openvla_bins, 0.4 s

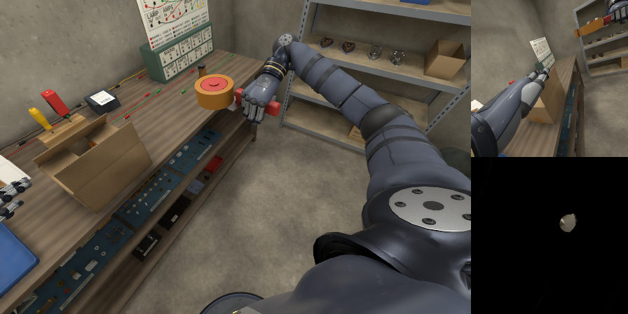R 57 -82 578, -18 81 56, -52 40 -75, 0, tips 12 56 103, 20 35 74, 5 35 73, -8 28 72, -15 23 78. L -444 158 438, 31 25 92, -1 96 -26, 30, tips 55 -104 74, 27 -144 97, 4 -153 102, -17 -145 97, -40 -123 85. Base. Head -31 50. Camera 709, 0 -64 -77

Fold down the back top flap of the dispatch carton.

127 128 128 128 128 128 0 128 128 128 128 128 128 128 128 128 128 128 128 128 128 128 127 129 128 128 128 128 79 128 128 128 128 128 128 128 128 128 128 128 128 128 128 128 193 133 162 128 128
